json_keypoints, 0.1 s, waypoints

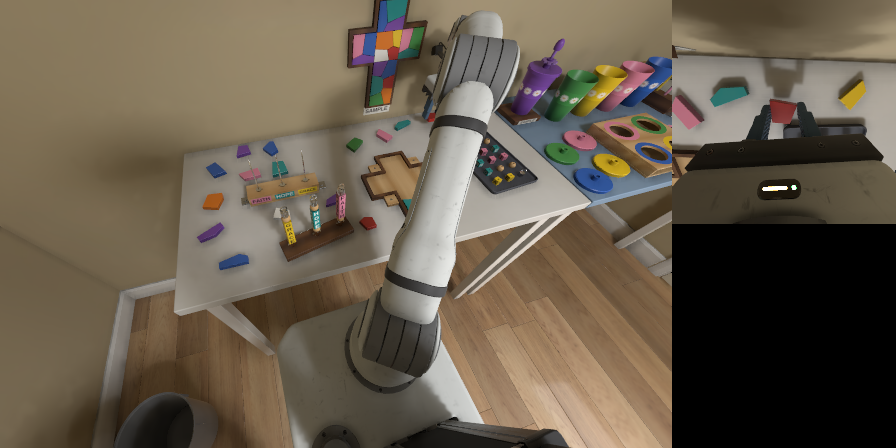R 631 -400 43, 13 1 -99, 9 -100 0, 37. Camera -7 128 527, 54 -18 -82, -31 -95 0
{"arm": {"points": [615.3, -401.4, 161.7, 627.9, -371.4, 42.7, 633.1, -428.3, 42.6]}}

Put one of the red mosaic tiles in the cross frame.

{"arm": {"points": [594.9, -386.8, 163.1, 611.0, -361.8, 44.2, 609.4, -412.0, 44.0]}}
